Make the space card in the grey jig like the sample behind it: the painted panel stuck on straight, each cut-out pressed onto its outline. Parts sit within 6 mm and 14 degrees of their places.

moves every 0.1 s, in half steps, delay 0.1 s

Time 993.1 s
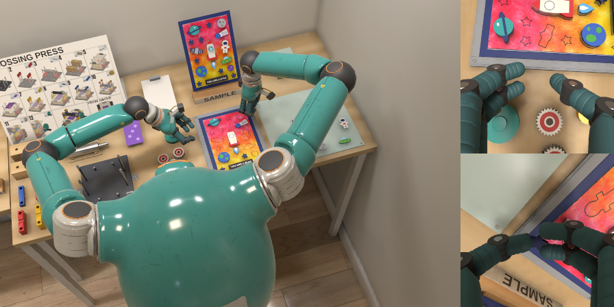C558 R506833500500600500451500413006t500487630i512510630m488510630e564747461 L456825475555582516528500404026t500522645i512479646m488479647e363775422

R407514459500508500500
R412514460500508500500
R429512468499508501500
R449508478
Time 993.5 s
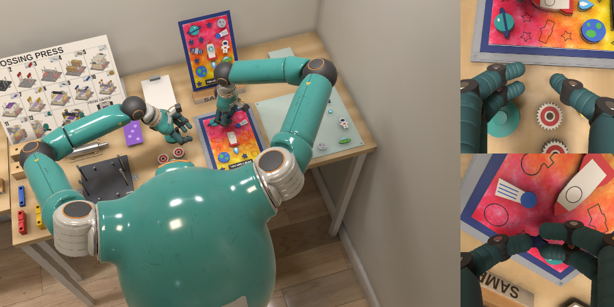C558 R487835492500600500446500416006t500487630i512510630m488510630e553750467 L455825475555582516528500404026t500522645i512479646m488479647e362774422

R477504490500502500500
R493502496
hold
hold
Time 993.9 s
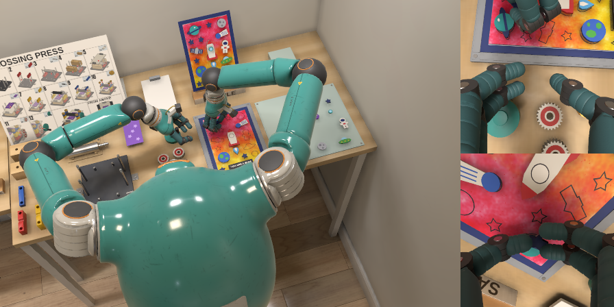C558 R480836489500600500444500417006t500487630i512510630m488510630e548752468 L455825475555582516528500404026t500522645i512479646m488479647e362774422

hold
hold
R501498501
hold
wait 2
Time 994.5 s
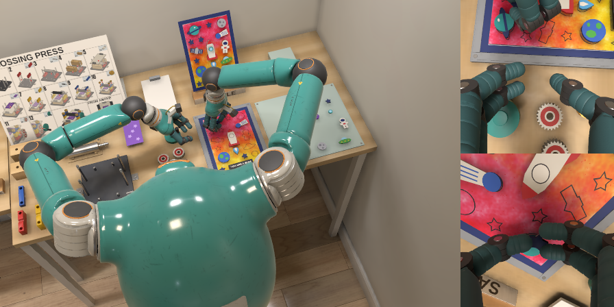C558 R480835489500600500444500417006t500487630i512510630m488510630e548752468 L456825475555582516528500404026t500522645i512479646m488479647e362774422

R503508497
R507516495500498500500
R508520494
R508518494500498500500
R507516493500498500500e504500498
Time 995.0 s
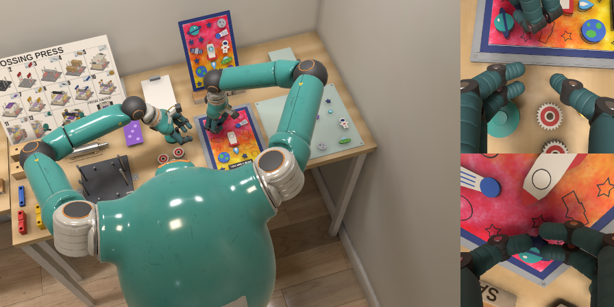C558 R481838488500600500445500417006t500487630i512510630m488510630e549753468 L456825475555582516528500404026t500522645i512479646m488479647e362774422

R507516493500498500500
R504514496500498500500
R503512497
R500506500
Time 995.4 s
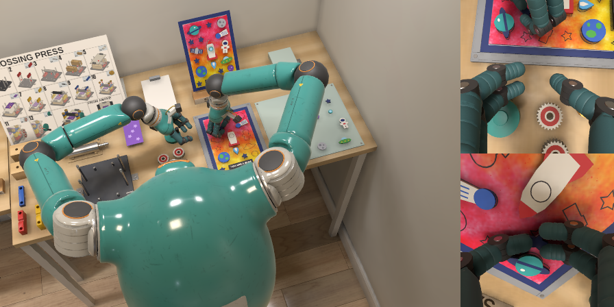C558 R482841487500600500446500416006t500487630i512510630m488510630e549754468 L455825475555582516528500404026t500522645i512479646m488479647e362774422

hold
hold
hold
Rt500501499i500499499m500499499
Rt500501500i500499500m500499500
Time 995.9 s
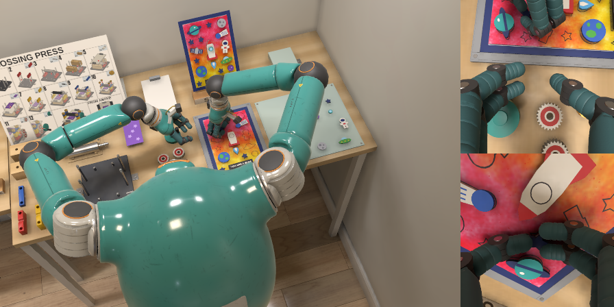C558 R482842487500600500446500416006t500487630i512510630m488510630e549754468 L456825475555582516528500404026t500522645i512479646m488479647e362774422

Rt500498500i500502500m500502500
Rt500497500i500503500m500503500
Rt500496500i500504500m500505500
Rt500492500i500508500m500509500
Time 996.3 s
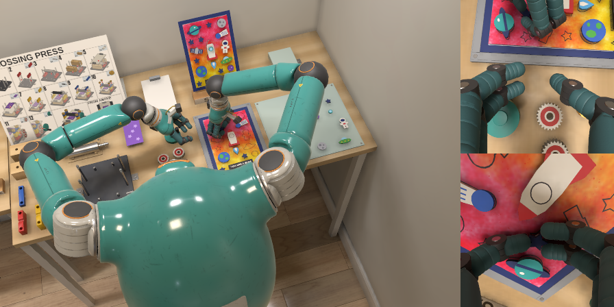C558 R482842487500600500446500416011t500484630i512512630m488511630e549754468 L456825475555582516528500404026t500522645i512479646m488479647e362774422

Rt500489501i500513500m500514500
hold
hold
Rt500498500m500503500
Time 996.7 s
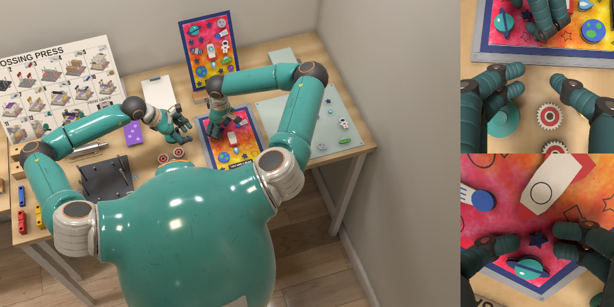C558 R482842487500600500446500416033t500474631i512523630m488524630e549754468 L456825475555582516528500404026t500522645i512479646m488479647e362774422

Rt500500499
Rt500500499
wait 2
R500494500
R500482500
R506470500500504500500
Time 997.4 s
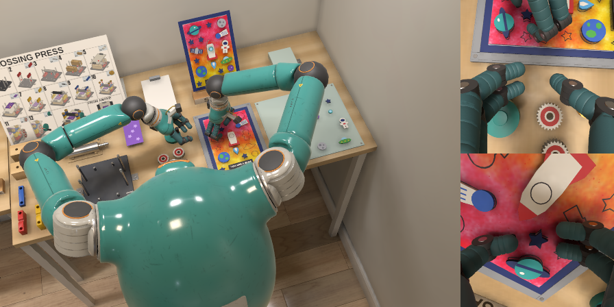C558 R482842487500600500446500416036t500473630i512525630m488526631e549754468 L455825475555582516528500404026t500522645i512479646m488479647e362774422

R517462496500512500500
R536462493500522500500
R565470488500532500500
R584482485500536500500
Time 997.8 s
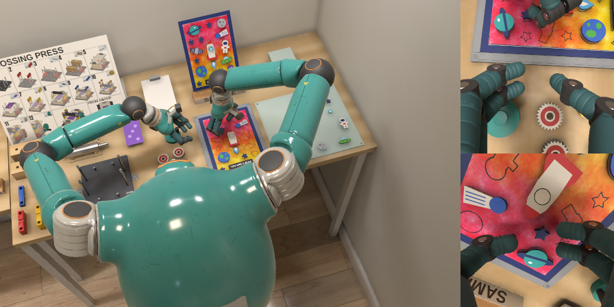C558 R486834486500600500439500421036t500473630i512525630m488526631e554750466 L455825475555582516528500404026t500522645i512479646m488479647e362774422

R591492483500536500500
R593498484500538500500e570476453
R593500484499538501500e565474449
R591500483500536500500
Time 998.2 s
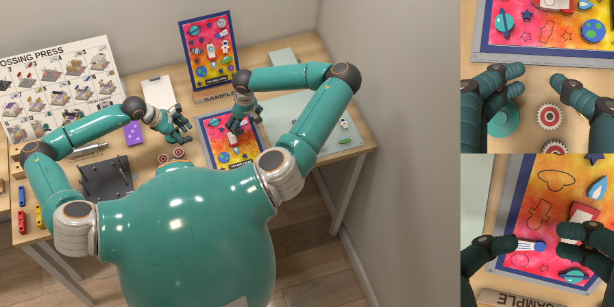C558 R505832483500600501420500440036t500473630i512525630m488526631e570745457 L456825475555582516528500404026t500522645i512479646m488479647e362774422

R593502481499536499500
R591500483499536499500
R593498484500538500500
R593500484500538500500 L509502505
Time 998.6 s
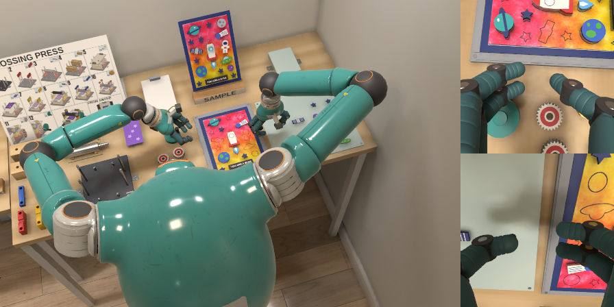C558 R525832479500600500407500464036t500473630i512525630m488526631e583740445 L456825475555582516528500404026t500522645i512479646m488479647e362774422

R593502484500536500500 L525508512
R593506484500536500500 L544514523
R593508484500538500500 L560520533
R593510484500538500500 L570524536
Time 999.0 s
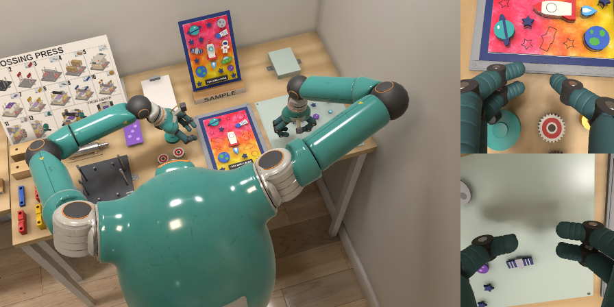C558 R545833476500600500400500492036t500473630i512525630m488526631e592735431 L460827477555582516528500404026t500522645i512479646m488479647e367776425

R591512483500536500500 L573524536
R581510485500532500500 L562520532
R560508490500524500500 L547516526
R535504494499514499500 L526510516
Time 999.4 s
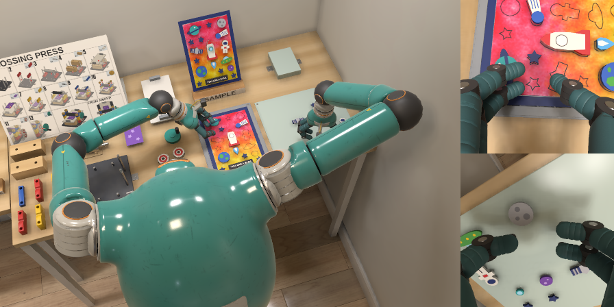C558 R564835472499600500402499518036t500473630i512525630m488526631e596731421 L475832485555582515527500404026t500522645i512479646m488479647e383778431

R514502496499506499500 L510504507
L501500501
hold
hold
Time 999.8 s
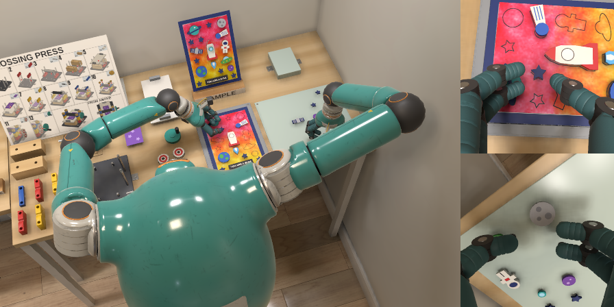C558 R568836471500600500403500525036t500473630i512525630m488526631e596730419 L479833487555582516528500404026t500522645i512479646m488479647e387779432

R495516493 L519496488
R491532486500502500500 L536494478
R491536483 L533502481
R491532486 L517512491
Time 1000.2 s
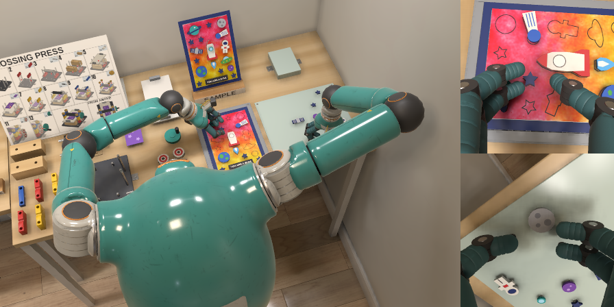C558 R568839470500600500403500526036t500473630i512525630m488526631e596731421 L482832484555582516528500404026t500522645i512479646m488479647e389779433

R494524492 L507516495
R497518497 L501514499
R500512500 L499512499
R501508501 L500514497m500499500
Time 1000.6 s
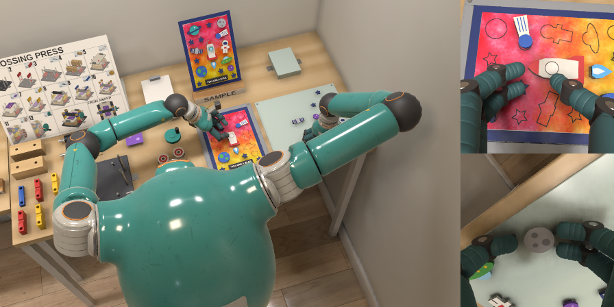C558 R566844468500600500403500526036t500473630i512525630m488526631e596733423 L485834483555582516528500404026t500522645i512479646m488480646e390780433

hold
Ri500501501 Lm500499501
L499514499
hold
Rt500504500i500497501m500497501 Lm500499502
Rt500505501i500496501m500496501
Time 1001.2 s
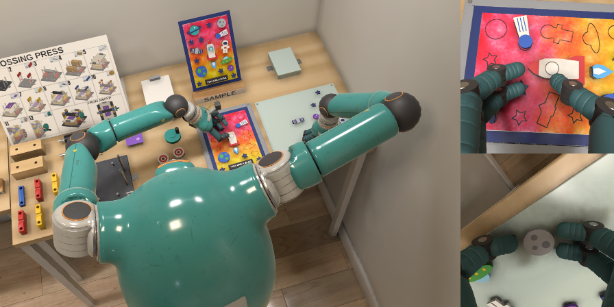C558 R566845468500600500403500526036t500473629i512525630m488526630e596734423 L485834483556581517528501404026t500522645i512479646m488479645e390780433

Rm500496501
Ri500496501m500496501
Rt500502500i500496500m500495500 Lm500498502
Rt500502500i500496500 Lm500498503
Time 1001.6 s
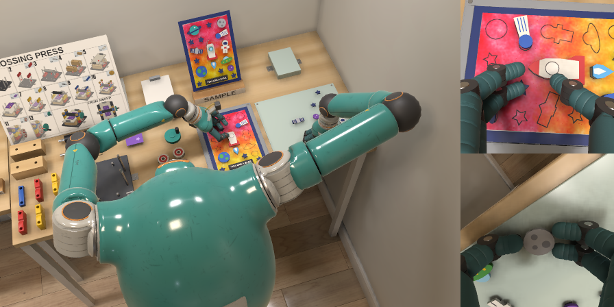C558 R566845468500600500403500526027t500478629i512521630m488521630e596734423 L485834483556581517528501404026t500522645i512479646m488480646e390780433

Rt500503500i500496500m500501500
Rt500499500i500500501m500500501 Lm500497503
Rt500500499i500499500m500498500
Rt500502499i500498499m500496499
L500514497
R503498500t500504499 L500506497m500496502
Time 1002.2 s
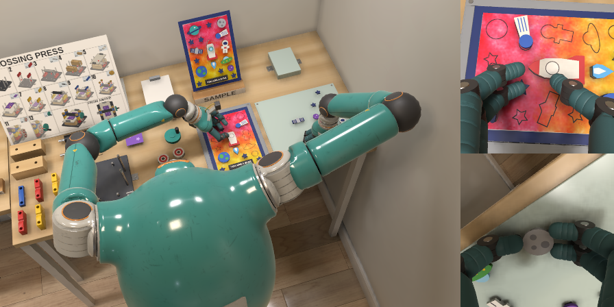C558 R566845468500600500403500526024t500478629i512518630m488520630e596734423 L485834484555581517528501404025t500522645i512479646m488480646e390780433

R503492500i500498500 L500498497
R501484501 L500486500m500496502
R499480501i500497500m500496499 L500478500m500497501
L500482500m500501499
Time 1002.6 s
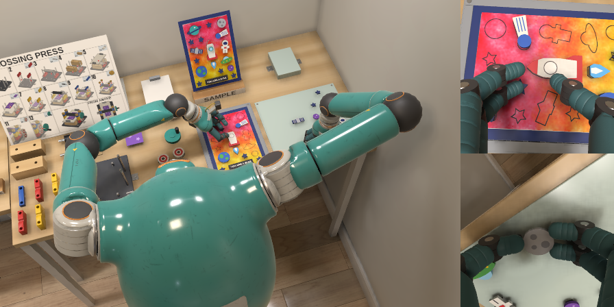C558 R567843468500600500403500526023t500479629i512518630m488519630e596733422 L485833483555582516528500404027t500522645i512479646m488477648e390779433

R500496500 Lm500502498
Lm500502498
Lm500501499
R499498499 L499502501
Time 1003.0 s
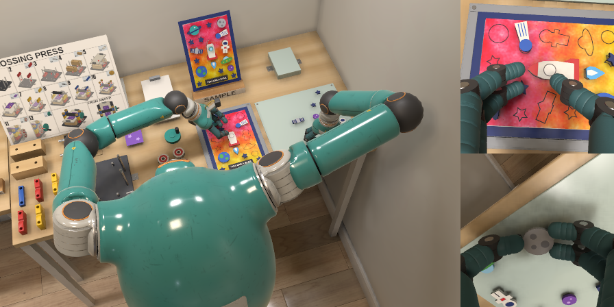C558 R566841468500600500403500526023t500479629i512518630m488519630e596732421 L485831483555582516528500404026t500522645i512479646m488478647e389778434

R493478502 L493498505
R482458511t500503499m500497499 L485494511
R453456525 L474490517
R427468539 L468488520
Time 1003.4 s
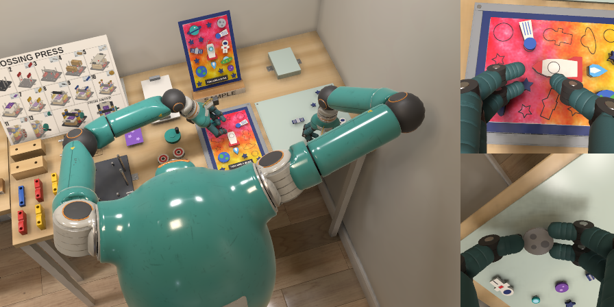C558 R564835470500600500403500526023t500479629i512518630m488519630e596730420 L483829485555582516528500404026t500522645i512479646m488478647e389777434

R410484548i500498499e477524561 L467486521
R406496553e467526575 L469486523
R403500553500498500500 L474488520
R405502551 L484494512
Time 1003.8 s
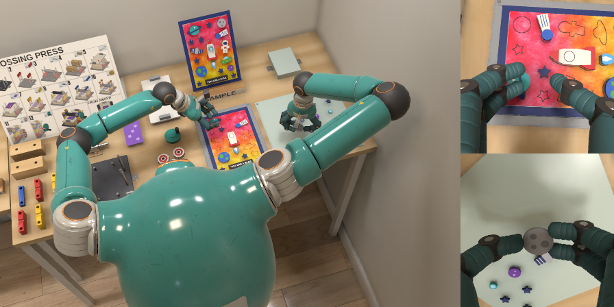C558 R545832480500600500403500526023t500479629i512518630m488519630e591735432 L476826489555582516528500404026t500522645i512479646m488478647e385775433

R405500551 L492494506
R405502551
R405504551
R406508553
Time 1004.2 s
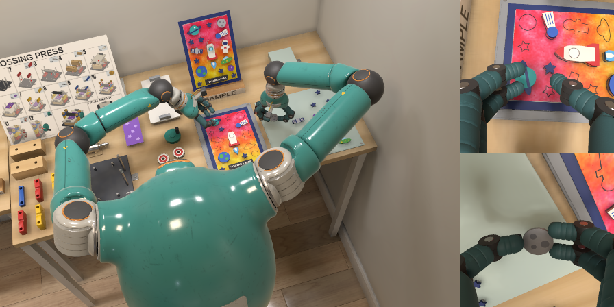C558 R524832491500600500403500525023t500479629i512518630m488519630e580741448 L474825490555582516528500404026t500522645i512479646m488478647e384775433

R406512553501498501500
R410514548e422524553
R428512537
R452508526500500500500
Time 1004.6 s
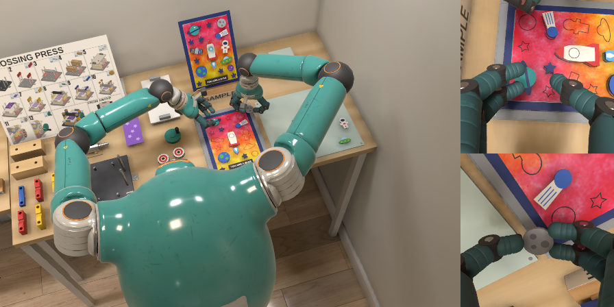C558 R504835502500600500403500524023t500479629i512518630m488519630e564748461 L474826490555582516528500404026t500522645i512479646m488478647e384775433

R475504513
R493502505
hold
hold
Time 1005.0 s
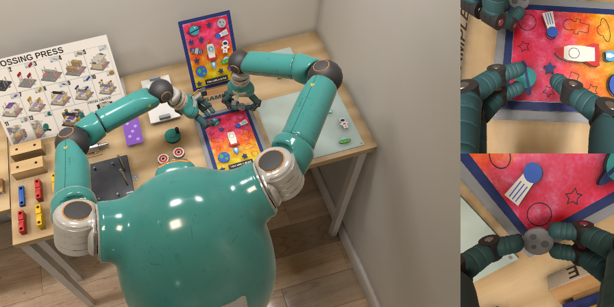C558 R500835505500600500403500524023t500479629i512518630m488519630e558750465 L474826490555582516528500404026t500522645i512479646m488478647e384775433

R498508496
R495516490
R494520489
R495520490500502500500
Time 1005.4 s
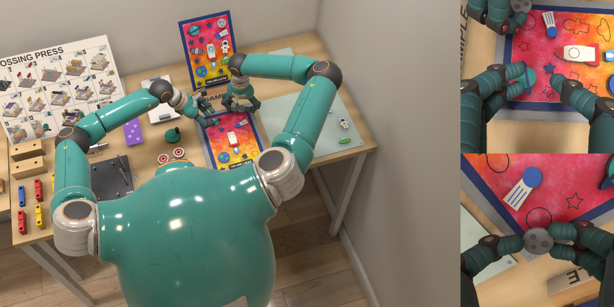C558 R499837503500600500403500524023t500479629i512518630m488519630e558750465 L474826490555582516528500404026t500522645i512479646m488478647e384775433

R497520492
R497518492
R498514493
R498510496
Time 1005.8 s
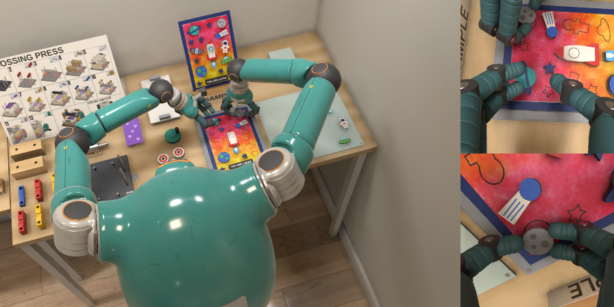C558 R498841502500600500403500525023t500479629i512518630m488519630e557753465 L474826490555582516528500404026t500522645i512479646m488478647e384775433

R500506500
hold
hold
hold
Rt500501500i500499500m500499500
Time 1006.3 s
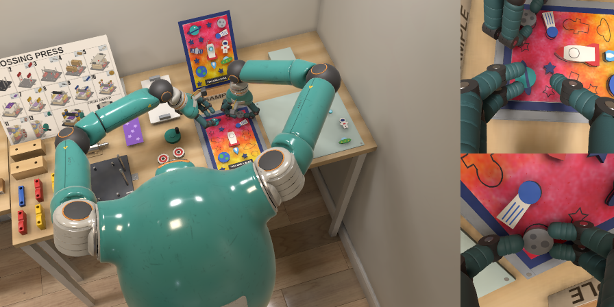C558 R498842501500600500403500525023t500479629i512518630m488519630e557753465 L474826490555582516528500404026t500522645i512479646m488478647e384775433

Rt500501500i500499500m500499500
Rt500498500i500502500m500502500
Rt500497500i500503500m500503500
Rt500496500i500505500m500504500
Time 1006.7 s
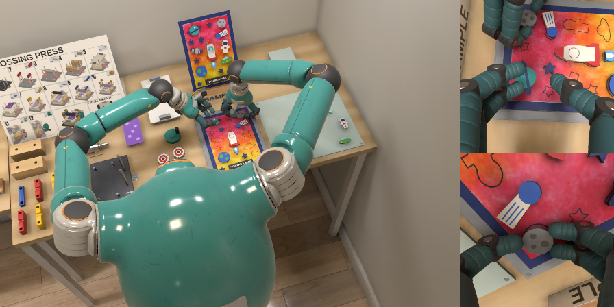C558 R498842501500600500403500525025t500477630i512519631m488520631e557753465 L474826490555582516528500404026t500522645i512479646m488478647e384775433

Rt500495500i500506500m500505500
Rt500497500i500505500
hold
hold
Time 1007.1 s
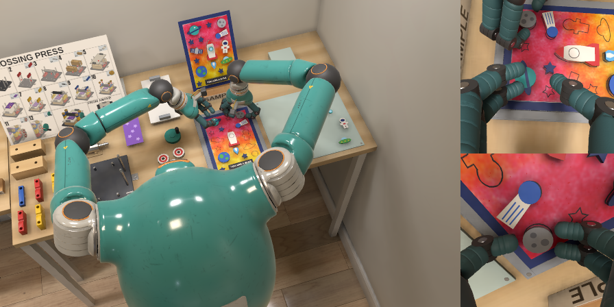C558 R498842501500600500403500525035t500473630i512525631m488525631e557753465 L474826490555582516528500404026t500522645i512479646m488478647e384775433

hold
R500494500
R499482499
R504470501500504500500
R514462505500512500500
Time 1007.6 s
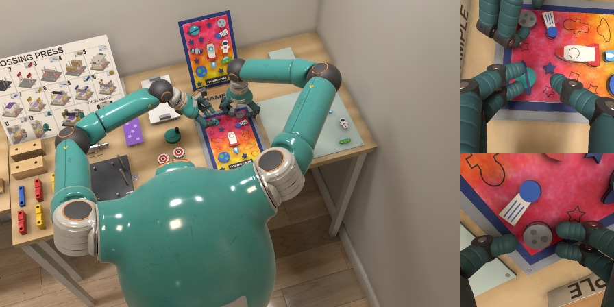C558 R498840501500600500403500525036t500473630i512525631m488525631e557752465 L474826490555582516528500404026t500522645i512479646m488478647e384775433

R536462511500522500500
R562470521500528500500
R581482527500532500500e540478477
R589492530500534500500
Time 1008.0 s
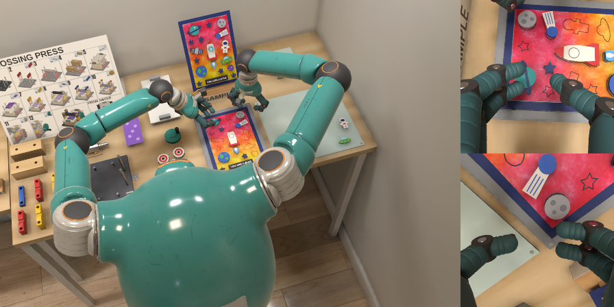C558 R508833505500600500409500541036t500473630i512525631m488525631e563748462 L474826490555582516528500404026t500522645i512479646m488478647e384775433

R589496530500534500500
R592500530500534500500
R589500530500534500500
R591502531500536500500
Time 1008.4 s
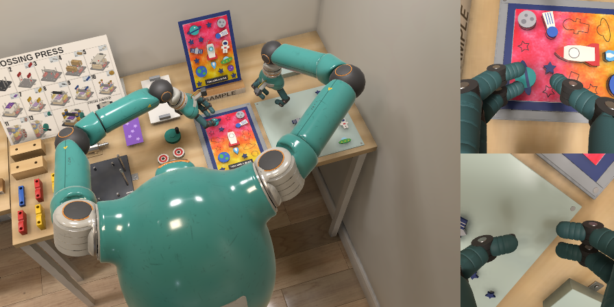C558 R527832511500600500422500563036t500473630i512525631m488525631e571746457 L474826490555582516528500404026t500522645i512479646m488478647e384775433

R589500530500536500500 L507502504
R589500530500534500500e512498490 L522508512
R589504530500534500500e507500493 L539514522
R589508530501534499500 L554520530
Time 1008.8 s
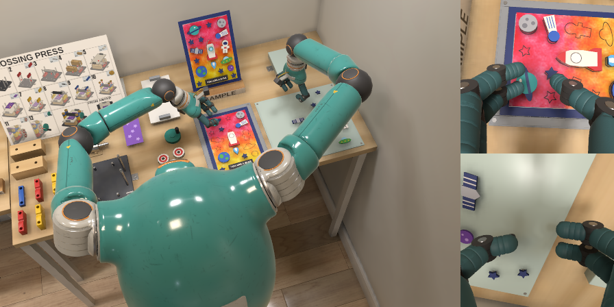C558 R546832518500600500441500581036t500473630i512525631m488525631e575746454 L477827492555582516528500404026t500522645i512479646m488478647e386775434

R591514528501534499500 L562524532
R589514530500534500500 L564524534
R579512526500530500500 L555518531501498501500
R558508520500522500500 L542514522
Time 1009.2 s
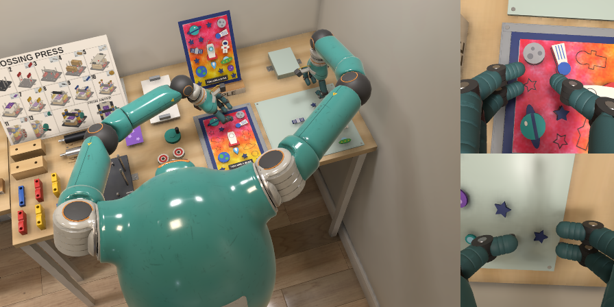C558 R566835524500600500464500593036t500473630i512525631m488525631e575750453 L490831499555582515527499404026t500522645i512479646m488478647e403776436

R533506511501514499500 L523510513
R513502504 L510504507
hold
hold
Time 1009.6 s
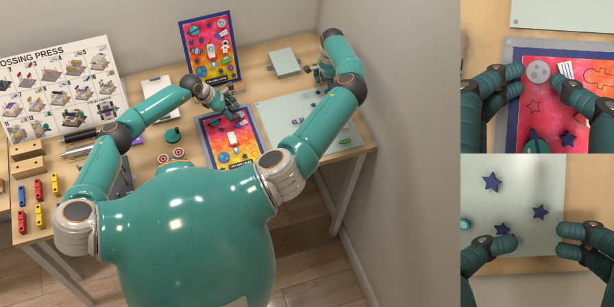C558 R572836526500600500472500596036t500473630i512525631m488525631e573753455 L495833502555582516528500404026t500522645i512479646m488478647e413776437

hold
R497508500i500501500m500501500
R492514500
R490518499
R490518499 L501498499
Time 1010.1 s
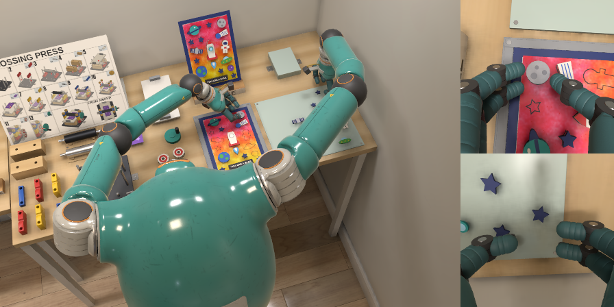C558 R571837526500600500472500596036t500473630i512526631m488526631e573754455 L495833501555582516528500404026t500522645i512479646m488478647e413776437

R489518498 L518492489
R489518498 L536490481
R491518498 L533500481
R493518499 L519514488
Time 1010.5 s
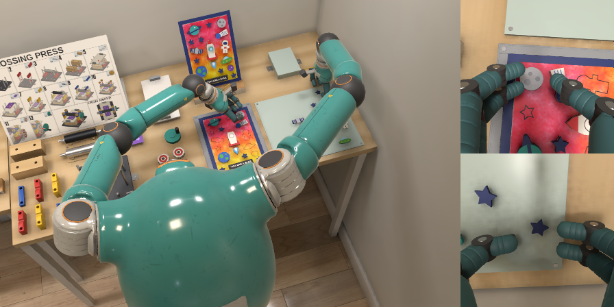C558 R569841526500600500472500596037t500473630i512526631m488526631e572755455 L499832500555582516528500404026t500522645i512479646m488478647e414775437

R494516500 L507518495
R497514500 L501514499
R499510499 L500512500
R500508500 L500516500
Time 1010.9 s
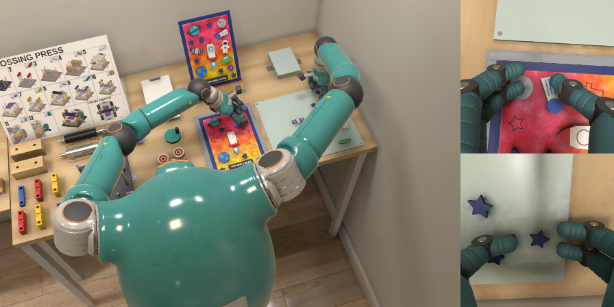C558 R568844525500600500472500596037t500473630i512526631m488526631e571757456 L501834498555582517528500404026t500522645i512479646m488479646e416776436

hold
hold
Rt500504500i500496500m500496500 Lm500499502
Rt500505500i500495500m500495500
Lm500498503
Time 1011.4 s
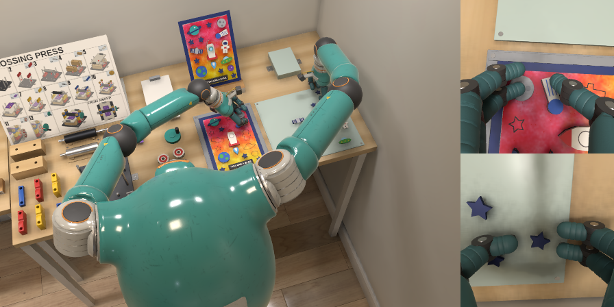C558 R568845525500600500472500596036t500473629i512526630m488526630e571758456 L501834498555581517528501404026t500522645i512479646m488480645e417776436

Ri500496501m500495501
Rt500502501i500496501m500496501
Ri500496501m500496501 Lm500497503
Rt500503500i500495500m500495500
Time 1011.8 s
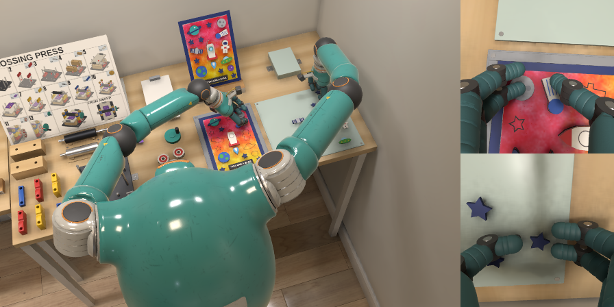C558 R567845525500600500472500596026t500478629i512521630m488520630e571758456 L501834498555582518528502404025t500522645i512479646m488480646e417776436

Rt500503500i500495500m500495500
Rt500504500i500495500m500495500 Lm500496503
Ri500496501m500495501
Rt500503501i500496501m500496501 Lm500495503
